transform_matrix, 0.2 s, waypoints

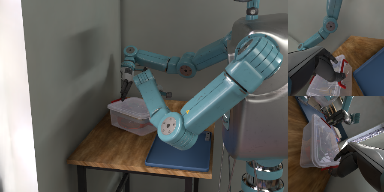R 586 -263 100, 23 27 -93, -27 94 21, 19, tips 13 22 125, 15 67 125, 6 44 74. L 412 -137 110, -1 -32 -95, 3 95 -32, 26, tips 18 -17 125, 15 -74 126, 6 -43 74. Base. Camera 192 1244 598, 19 -94 -30, -98 -20 1
right matrix: -0.934 -0.274 0.229 0.586 -0.208 0.939 0.273 -0.263 -0.290 0.207 -0.934 0.100; gripper: 0.019; thumb: 0.013 0.022 0.125; index: 0.015 0.067 0.125; middle: 0.006 0.044 0.074
left matrix: -1.000 0.026 -0.009 0.412 0.028 0.947 -0.320 -0.137 0.001 -0.320 -0.947 0.110; gripper: 0.026; thumb: 0.018 -0.017 0.125; index: 0.015 -0.074 0.126; middle: 0.006 -0.043 0.074
base: 0.000 0.000 0.000

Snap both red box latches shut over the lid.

right matrix: -0.935 -0.272 0.228 0.587 -0.211 0.943 0.259 -0.263 -0.286 0.194 -0.939 0.096; gripper: 0.003; thumb: 0.018 0.030 0.124; index: 0.016 0.070 0.126
left matrix: -1.000 0.029 -0.006 0.414 0.029 0.947 -0.320 -0.137 -0.003 -0.320 -0.947 0.109; gripper: 0.025; thumb: 0.011 -0.019 0.124; middle: 0.006 -0.043 0.075
